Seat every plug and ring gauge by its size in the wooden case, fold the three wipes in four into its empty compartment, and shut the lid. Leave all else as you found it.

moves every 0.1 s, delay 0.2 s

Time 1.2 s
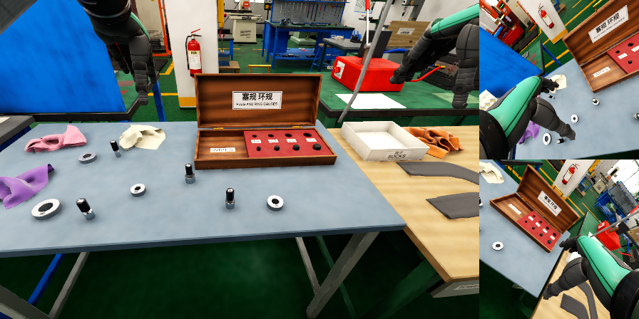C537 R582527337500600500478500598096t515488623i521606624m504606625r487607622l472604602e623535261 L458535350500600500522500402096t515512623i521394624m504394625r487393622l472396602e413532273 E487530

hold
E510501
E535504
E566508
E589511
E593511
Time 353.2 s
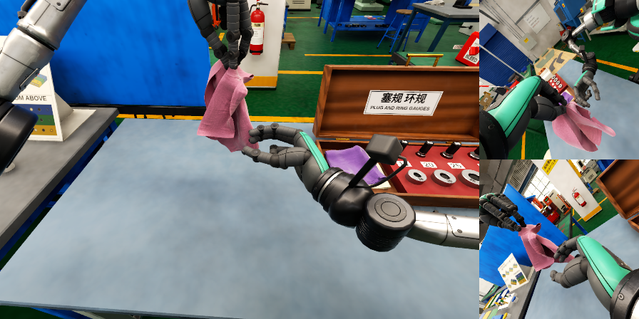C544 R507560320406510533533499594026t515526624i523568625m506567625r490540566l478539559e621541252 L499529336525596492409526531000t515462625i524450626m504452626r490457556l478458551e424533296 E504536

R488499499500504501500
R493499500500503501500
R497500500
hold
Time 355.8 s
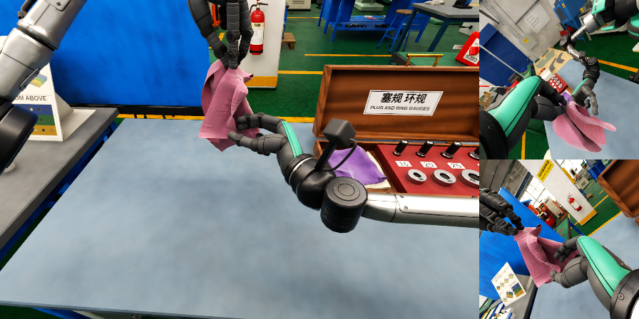C544 R501560330409508540541500591026t515526624i523568625m506567625r490540566l478539559e612543264 L499529336525596492409526531000t515462625i524450626m504452626r490457556l478458551e424533296 E504536

R493500501
R495500501
R497500501
hold
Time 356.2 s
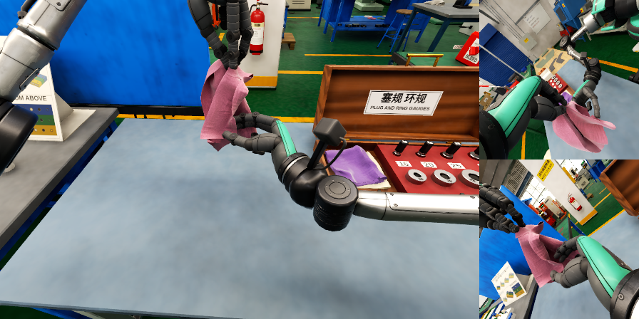C544 R498560331409508540541500591026t515526624i523568625m506567625r490540566l478539559e610544266 L499529336525596492409526531000t515462625i524450626m504452626r490457556l478458551e424533296 E504536

hold
hold
Rt500502500i500498500m500497500
Rt500508500i500492500m500496500
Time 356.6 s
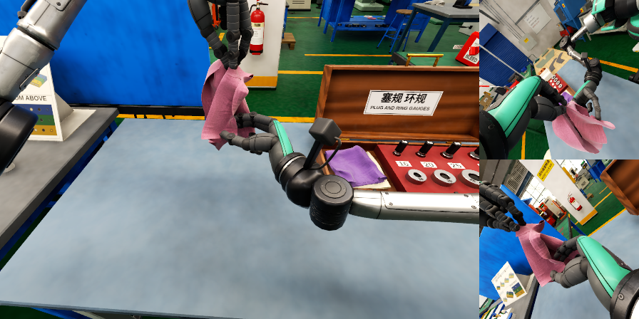C544 R498560331409508541541500591026t515526624i523568625m506567625r490540566l478539559e610544267 L499529336525596492409526531000t515462625i524450626m504452626r490457556l478458551e424533296 E504536

Rt500509500i500491500m500495500
Rt500504500i500496500m500495500
Rt500503500i500497500m500495500
Rt500501500i500499500m500499500
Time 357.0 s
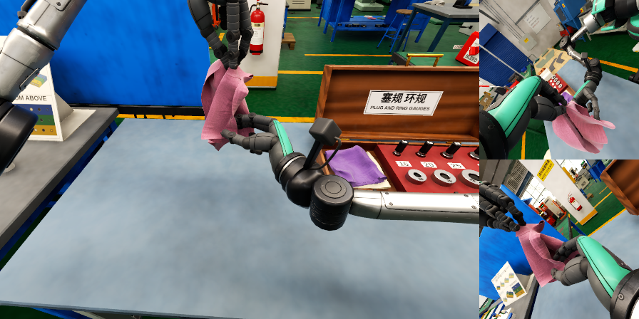C544 R498560331409508541541500591015t515533624i524561625m506563625r490540566l478539559e610544267 L499529336525596492409526531000t515462625i524450626m504452626r490457556l478458551e424533296 E504536

Rt501507498i500496499m500498499r500500498l501501499
Rt500501500i500499500m500499500r500500499l501500500
Rt500506498i500498499m500496499r500500499l500500499
Rt499498501i500501501m500499501r500500501l500500501
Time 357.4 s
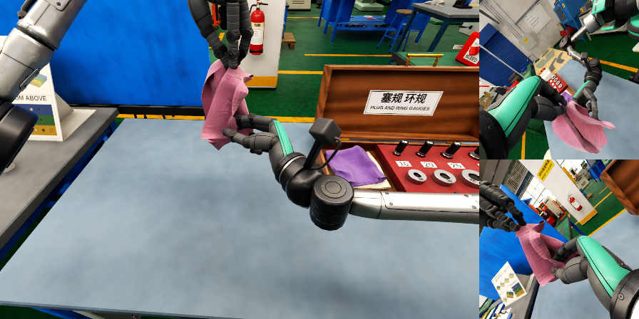C544 R498560331409508541541500591008t515536624i524558625m506559625r490540566l479539559e610544267 L499529336525596492409526531000t515462625i524450626m504452626r490457556l478458551e424533296 E504536

Rt500503500i500499500m500499500
Rt501507498i499496499m500497499r500500497l500501498
Rt501510497i499494498m500495498r500500497l501500497
Rt500504499i500497500m500497499r500500497l501500497
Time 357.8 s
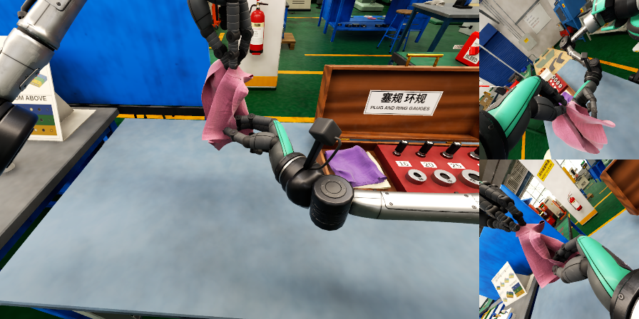C544 R498560331409508541541500591004t515538624i524557625m506557625r490540566l479539559e610544267 L499529336525596492409526531000t515462625i524450626m504452626r490457556l478458551e424533296 E504536

Rt500501500i500499500m500499500r500500497l501501498
Rt499500500l500500498
Rt500499500r500500497l500500498
Ri500499500m499500500r500501498l500501499
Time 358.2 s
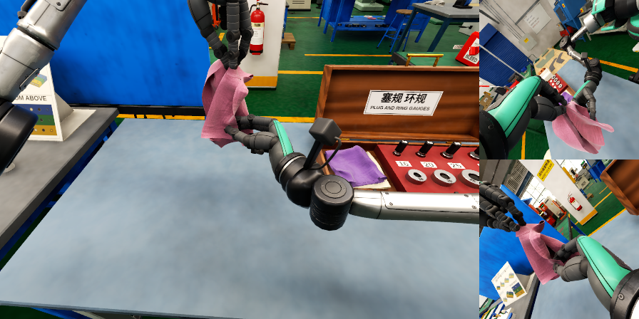C544 R498560331409508541541500591000t516542623i523555625m507554624r490540562l479540556e610544267 L499529336525596492409526531000t515462625i524450626m504452626r490457556l478458551e424533296 E504536

Rt500498500m500501500r500501500l500501500
Rt500498501i500500501r500501502l500500501
Ri500501500l500499502
Rt500499501m500501501r500500502l500499502
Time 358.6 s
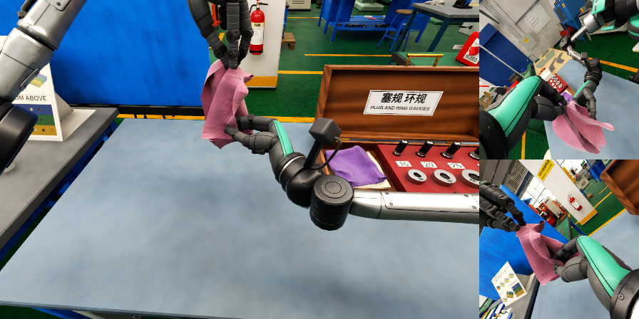C544 R498560331409508541541500591000t515541623i523554625m506554624r490541560l479541554e610544267 L499529336525596492409526531000t515462625i524450626m504452626r490457556l478458551e424533296 E504536

Rr500499502l500500502
Rt500499500
Rr500500502l501500501
Rl501499501
hold
Rl500500501
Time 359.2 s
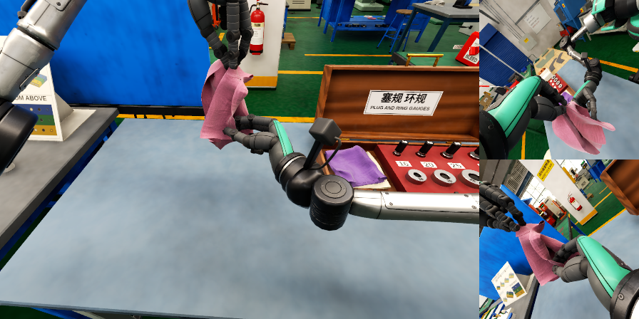C544 R498560331409508541541500591002t515539624i523555625m506556625r491541564l479539557e610544267 L499529336525596492409526531000t515462625i524450626m504452626r490457556l478458551e424533296 E504536

hold
hold
R501501499501500500500
R502502499
R502503499
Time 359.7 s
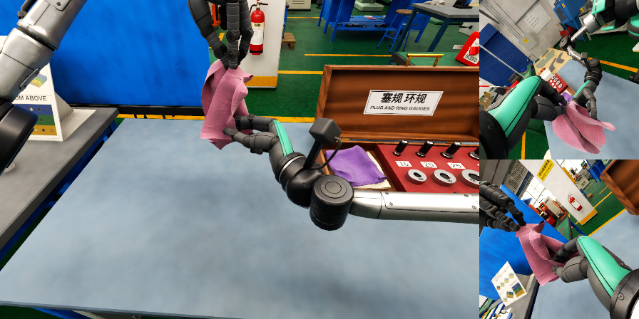C544 R498560331409508541541500591002t515538624i523555625m506556625r490541564l479539558e610544267 L499529336525596492409526531000t515462625i524450626m504452626r490457556l478458551e424533296 E504536

R502503499
R502503500
R502502500
R501502500
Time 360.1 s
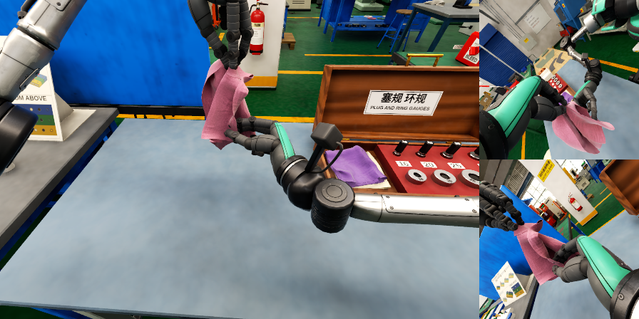C544 R499561331409508541541499591002t515538624i523555625m506556625r490541564l479539558e610545266 L499529336525596492409526531000t515462625i524450626m504452626r490457556l478458551e424533296 E504536

hold
hold
hold
Rt500501500
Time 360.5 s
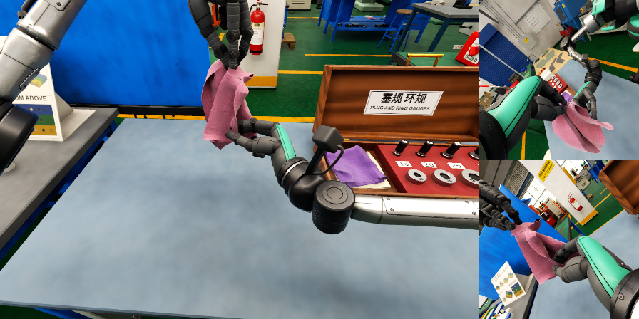C544 R499562331409508541541499591002t515538624i523555625m506556625r490541564l479539558e610545266 L499529336525596492409526531000t515462625i524450626m504452626r490457556l478458551e424533296 E504536

Rt500506498i500497499m500497498
Rt501512496i499494498m500494497r499500497l500500498
Rt502515495i499493498m499493497
Rt502513495r500500497l501500497
Rr500500497l501501498
Rt502512495m500494497l501501498
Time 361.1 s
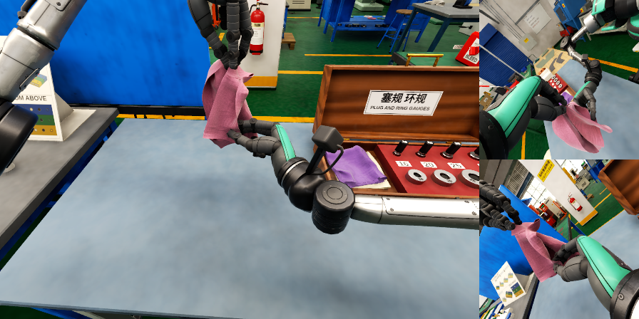C544 R499562331409508541541499591000t515543623i524553624m506554624r490541562l479539557e610545266 L499529336525596492409526531000t515462625i524450626m504452626r490457556l478458551e424533296 E504536

Rr500501497l500500498
Ri498494497l500500498
Rr500501497l500500498
Rl500501498
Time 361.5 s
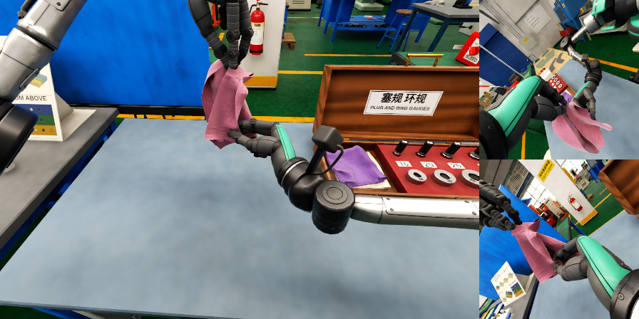C544 R499562331409508541541499591000t515543623i524553625m506553624r490541559l479540554e610545266 L499529336525596492409526531000t515462625i524450626m504452626r490457556l478458551e424533296 E504536

Rr500501498
Rl500501499
Rr499501499
R501499499
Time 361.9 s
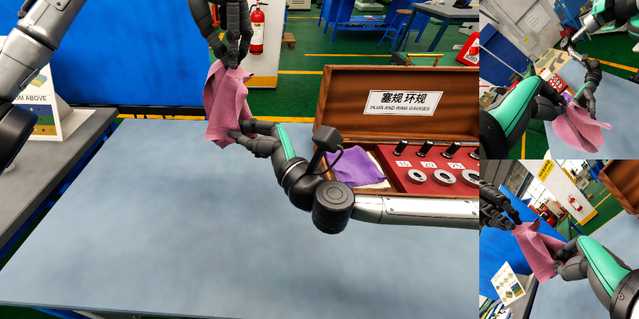C544 R499562331409508541541499591000t515544623i523553624m506553624r490542556l478541551e610545266 L499529336525596492409526531000t515462625i524450626m504452626r490457556l478458551e424533296 E504536

R502499499500498499500 L498499500499498500500
R503498500500497498500 L497499501499497500500
R504498500500496498500 L496500501498495499500
R504497500500494498500 L495500500498494499500
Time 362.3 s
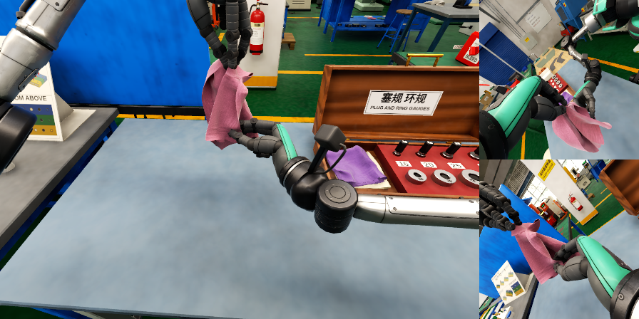C544 R500562331408509539539499592000t515544623i523553624m506553624r489543556l478542551e611545265 L498529336525596491408527529000t515462625i524450626m504452626r490457556l478458551e423534295 E504536

R505497500500493497500 L494500500497494499500
R506496500500493496500 L494500500497493499500
R507496500500493496500 L494500501496491498500
R507495500500492496500 L493500501496491498500e485502494
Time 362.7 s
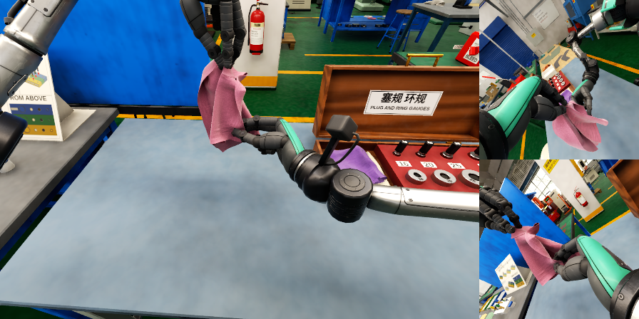C544 R501561330406512531531498595000t515544623i523553624m506553624r489543556l478542551e614542262 L496529337527596490406529520000t515462625i524450626m504452626r490457556l478458551e420535294 E504536

R507494500501491495500 L493501500496490499500
R507494501501491494500e506480493 L492502500496489499500
R507493501501491493500e504474495 L492502500495489498500
R507492500501491492500e504474494 L492503501495489498500
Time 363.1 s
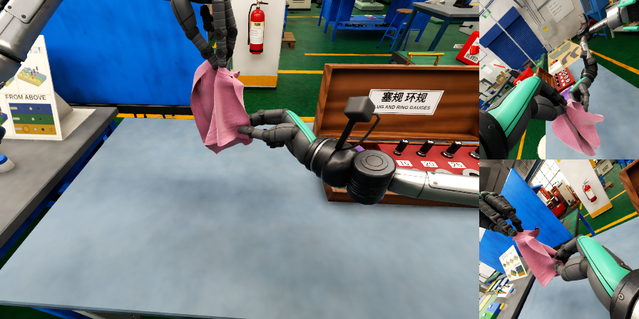C544 R504559330404519519519496598000t515544623i523553624m506553624r489543556l478542551e618538258 L494529337531594489405531504000t515462625i524450626m504452626r490457556l478458551e414536292 E504536

R507492500501492492500e502475495 L492504501495488498500
R507490501501492491500e498471497 L492503500495487498500
R506491501501492490500e498471498 L492504499494487498500
R506489501502492490500e495472497 L492503499494487498500
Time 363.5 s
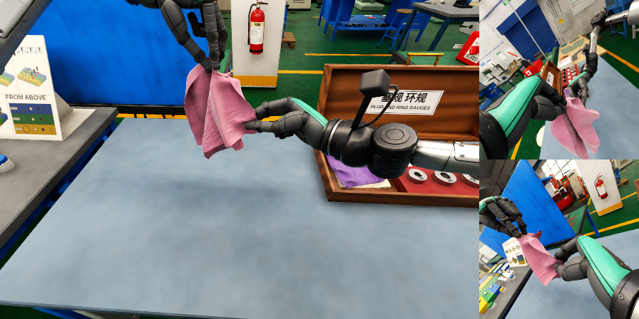C544 R507556330405529507505493600000t514544623i523553624m506553624r489543556l478542551e619527256 L490531337536593487407534485000t515462625i524450626m504452626r490457556l478458551e407538288 E504536

R506490500503492489500 L492506500494487498500
R506489502503493488500 L493506500495486498500
R505488502504493488500 L493505500495486498500
R504488500504494488500e492477497 L493506499494486498500
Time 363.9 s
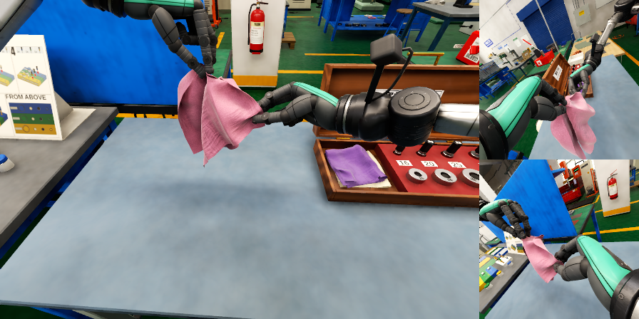C544 R510552330410544497492490599000t514544623i523553624m506553624r489543556l478542551e617515254 L487533337541590487413534464000t515462625i524450626m504452626r490457556l478458551e400541283 E504536

R503487500504495487500e491475496 L495506499494486497500
R503487501504495486500e490475496 L495506499494486498500
R503488501505495486500e490478496 L495507498494487498500
R501488501506496486500e489479496 L496508498494487498500
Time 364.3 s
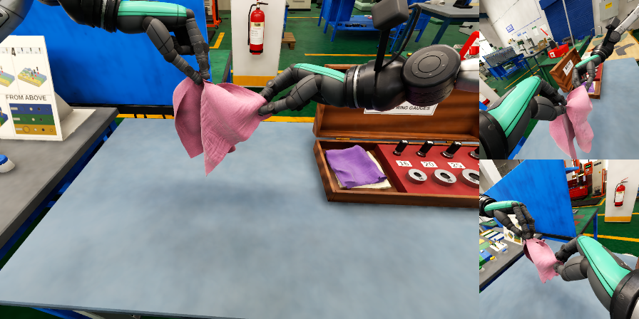C544 R512548330421560493481487597000t514544623i523553624m506553624r489543556l478542551e614504253 L485536337547588488425533443000t515462625i524450626m504452626r490457556l478458551e394542277 E504536

R500487501506497486500e488479496 L497507499494487498500
R500487500506498486500e488479495 L498507499495487498500
R500487500507498486500e487480495 L499507498495487498500
R499487500507498486500e487481495 L499507497495487498500
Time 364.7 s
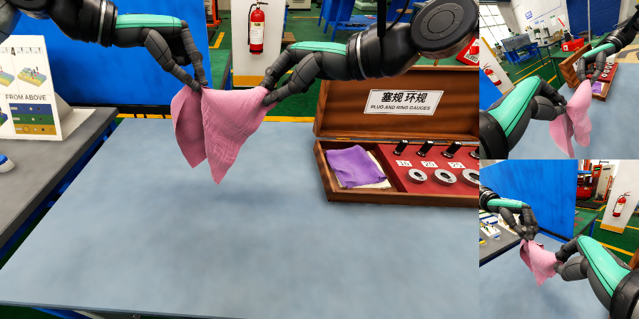C544 R514543331435576494472484595000t515544623i523553624m506553624r489543556l478542551e609494251 L483539337552585490438529427000t515462625i524450626m504452626r490457556l478458551e389541271 E504536

R498489501507499486500e486483496 L499507498495488498500
R497489501507499486500e486484496 L500506499495488499500
R497490500507499486500e487486496 L501506498495489499500
R497490500507500487500e488487497 L501505498496490499500
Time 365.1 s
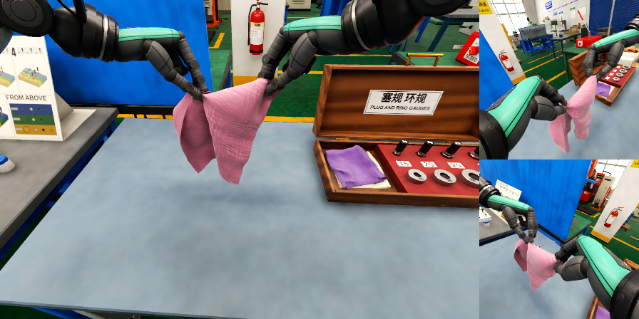C544 R514538332453588502466480592000t515544623i523553624m506553624r489543556l478542551e603486249 L483542336556583494454525415000t515462625i524450626m504452626r490457556l478458551e386540267 E504536

R496491500507500488500e489489498 L501504498496490499500
R496492500507500489500e490491498 L501504498496491498500
R496493500507500490500e491493499 L501505498496492498500
R497493500506500491500e493494500 L502504499497492499500
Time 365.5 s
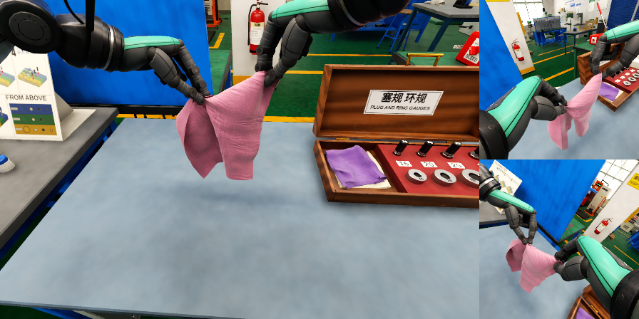C544 R513535332471595511462478590000t515544623i523553624m506553624r489543556l478542551e598480248 L484544335558581497469519407000t515462625i524450626m504452626r490457556l478458551e384540265 E504536

R497494500506500492500e493495500 L502502499498493500500
R498496500505501493500e493495500 L502502498498495500500
R498497499504501494500e494497501 L502502499498496499500
R498496500503500495500 L501501499498497499500
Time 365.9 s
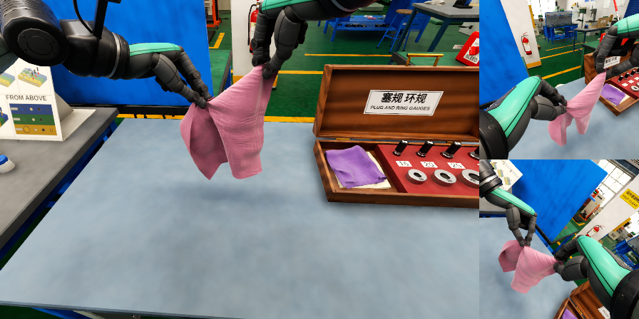C544 R512532333483597520459475588000t515544623i523553624m506553624r489543556l478542551e595478247 L484546335559581500479516403000t515462625i524450626m504452626r490457556l478458551e384539264 E504536

R499499500
L500500500
hold
hold
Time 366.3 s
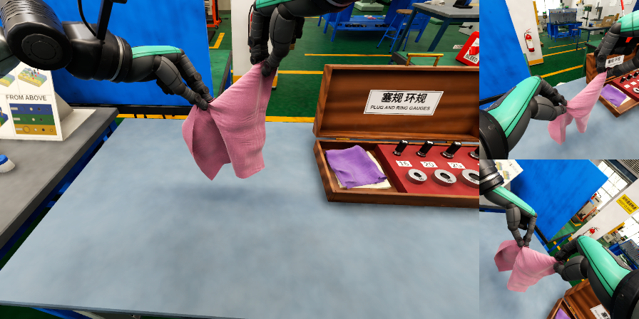C544 R512531333489597523458474587000t515544623i523553624m506553624r489543556l478542551e593477247 L485546335560580500483514402000t515462625i524450626m504452626r490457556l478458551e384540265 E504536

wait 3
Lt502480492i497509496m501509495
Lt501491496i499500499m502500498r500501502l500501501
Lt500505498i500488501m502485500r500502506l501502506
Lt499512499i501483500m501484499r500502509l500502505
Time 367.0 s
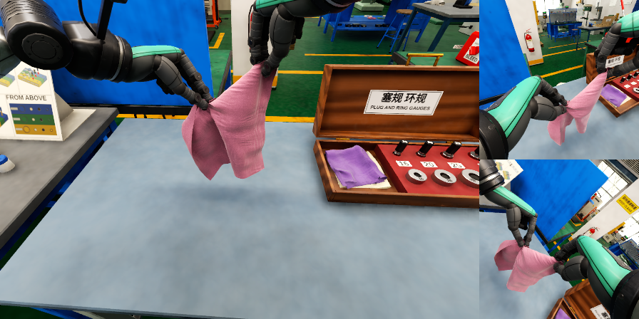C544 R512531333489597523458474587000t515544623i523553624m506553624r489543556l478542551e593477247 L485546335560580500483514402000t516462625i524449626m505452626r490458556l478458551e384540265 E504536

Lt499514500i500483500m500482500l500501503
Lt499509501i500492499m500491500r500500504l500500502
hold
Ll501500502
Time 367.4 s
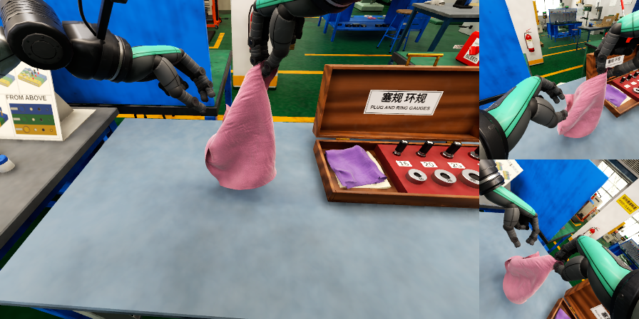C544 R512531333489597523458474587000t515544623i523553624m506553624r489543556l478542551e593477247 L485546335560580500483514402026t515473624i524432626m506433625r490460565l478461556e384540265 E504536

hold
Ll500500502
hold
Ll500500501
